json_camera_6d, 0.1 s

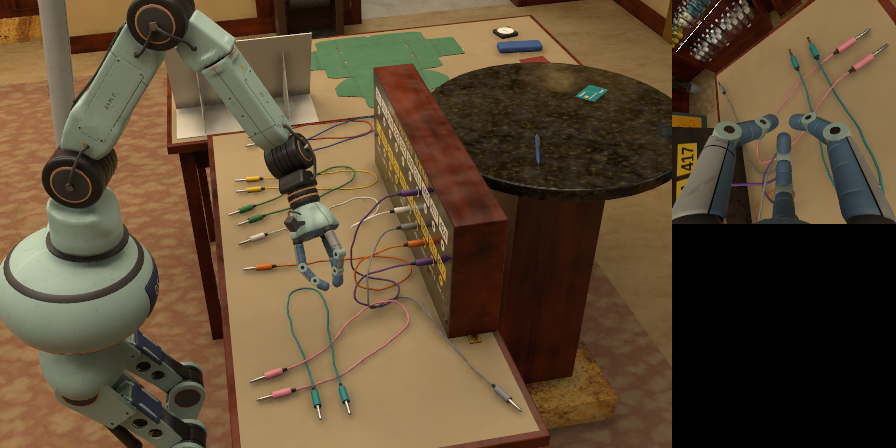R -7 106 1489, 33 94 -12, -55 29 78, 16, tips 0 -16 147, 14 8 147, -14 8 147. Base. Camera 1085, -4 -81 -58
{"arm": {"position": [-0.007, 0.106, 1.489], "rotation": [-0.765, 0.192, -0.615, -0.554, 0.293, 0.779], "gripper": 0.016, "thumb": [0.000, -0.016, 0.147], "index": [0.014, 0.008, 0.147], "middle": [-0.014, 0.008, 0.147]}, "base": [0.000, 0.000, 0.000]}

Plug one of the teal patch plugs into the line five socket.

{"arm": {"position": [-0.020, 0.153, 1.464], "rotation": [-0.885, 0.187, -0.426, -0.390, 0.204, 0.898], "gripper": 0.016, "thumb": [0.000, -0.016, 0.147], "index": [0.014, 0.008, 0.146], "middle": [-0.014, 0.009, 0.147]}, "base": [0.000, 0.000, 0.000]}
